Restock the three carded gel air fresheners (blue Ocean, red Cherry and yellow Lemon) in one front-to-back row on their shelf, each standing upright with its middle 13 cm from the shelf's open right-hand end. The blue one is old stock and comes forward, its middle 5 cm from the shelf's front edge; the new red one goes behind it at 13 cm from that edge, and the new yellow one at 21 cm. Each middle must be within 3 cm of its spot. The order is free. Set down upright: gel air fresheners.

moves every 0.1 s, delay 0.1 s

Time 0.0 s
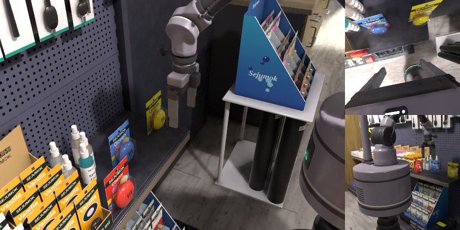C535 R506642450500600500546500589110e568526435

hold
R498502507500500501500
R496505519501500502500
R494508530503500506500
R492510538506500511500
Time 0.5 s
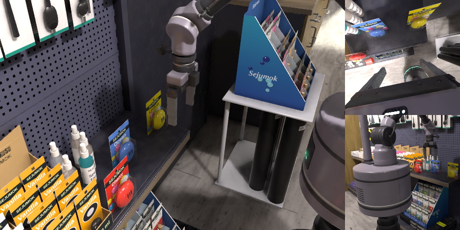C535 R505643454499600501546500589110e568527437

R491509541508500514500
R490508539508500515500
R490508538508501516500
R491508540509501516500
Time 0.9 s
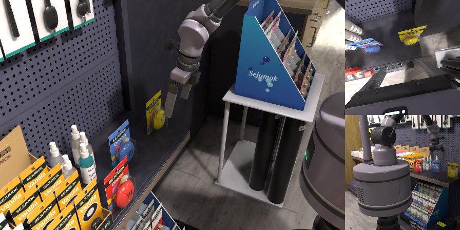C535 R500648473478597511546501589110e570527444

R492508538508500513500
R493507533505500509500
R495506525503500505500
R497503515502500503500
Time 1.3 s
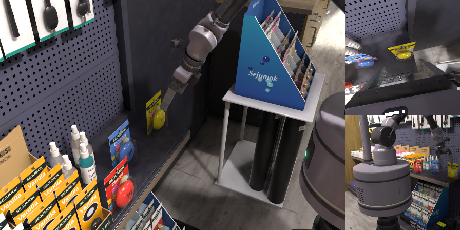C535 R497652488463591519546500589110e570530451

R499501507
hold
hold
hold
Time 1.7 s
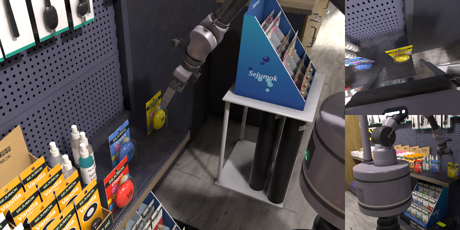C535 R497652491461590520546500589110e570531453

R495509503
R489518506
R485526508
R483529509
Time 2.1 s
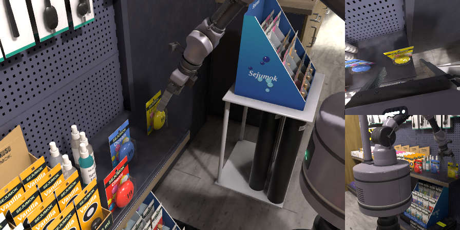C535 R494656493461590520546500589110e568535454

R484528509
R486524508
R490516505501501501500
R494510503
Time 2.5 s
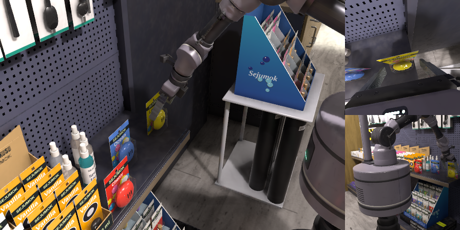C535 R487668496462590520546500589110e561548457

hold
hold
R500500500
hold
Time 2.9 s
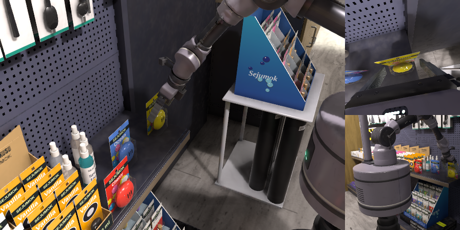C535 R486671497461590521547500588110e560551458

R500500500500500500471
hold
hold
hold
hold
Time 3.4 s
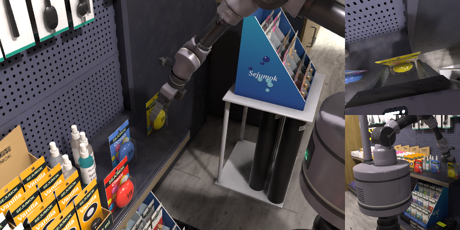C535 R486671497461590521547500588087e560551458

hold
R499500500
R496494500500500500493
R492488499500500500504
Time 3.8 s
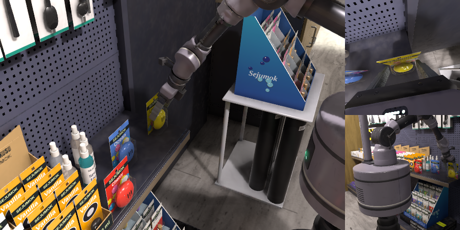C535 R485670497461590521547500588086e560551458

R482488497
R471491495
R459495494
R451498492
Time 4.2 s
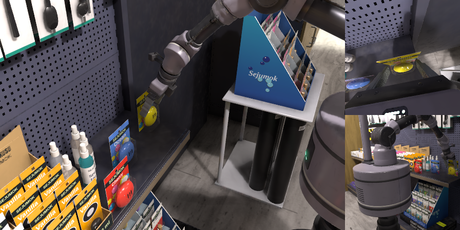C535 R475666496462590521547500588086e558553456

R453502493501499501500
R460505494
R472505496
R483504497
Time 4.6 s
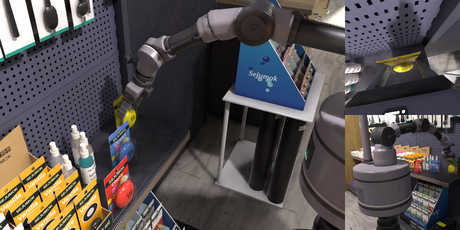C535 R458667493462590521546499589086e551571452

R492502499
R497501500
hold
hold
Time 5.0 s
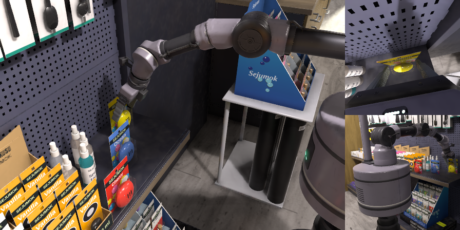C535 R454668492461590521546499589086e550579451

R500503501
R501507501499500500500
R500507500
R500504500
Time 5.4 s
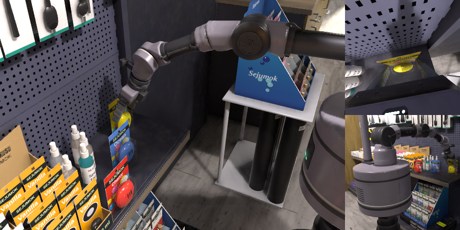C535 R454670492461590520546500589086e550581451

R500502500
hold
hold
R500500500500500500524
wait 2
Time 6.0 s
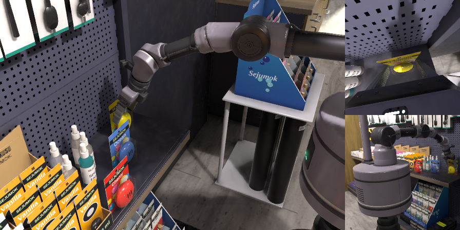C535 R454670492461590520546500589086e550582451

hold
hold
hold
R502497499
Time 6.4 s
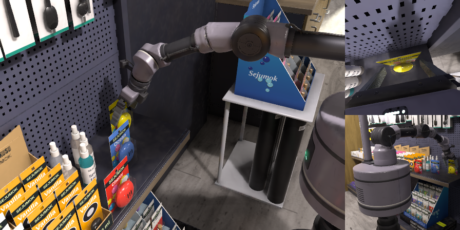C535 R454670492461590520546500589110e550582451

R505490497
R507482494
R509476490
R509473483
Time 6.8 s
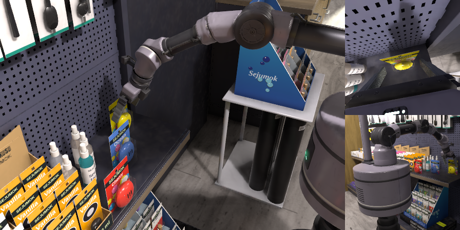C535 R456665490460590520546500589110e551573451

R507472476499500498500
R506472470498501496500
R506473465497501494500
R507478460496501493500
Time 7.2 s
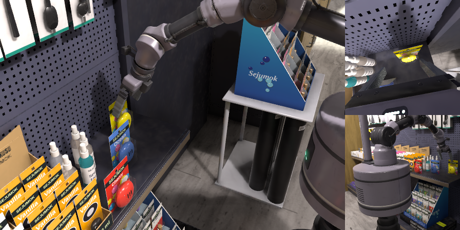C535 R459652479463591519547500588110e553557446

R510486455496501492500
R513495454496500492500
R515502454496500493500
R514506458497501494500
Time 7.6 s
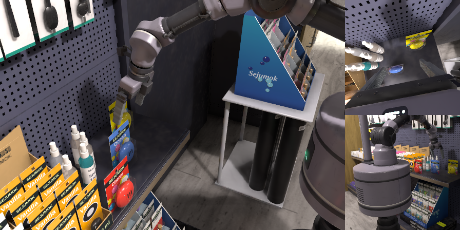C535 R463647462471595515548500588110e553549437

R512506465498501496500
R509505475
R506503486
R502502494499500499500
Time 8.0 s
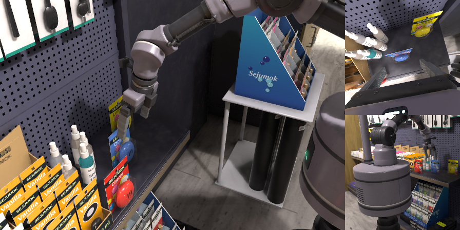C535 R469650446477596513548500587110e554546430

hold
R500500499
hold
hold
R496510503
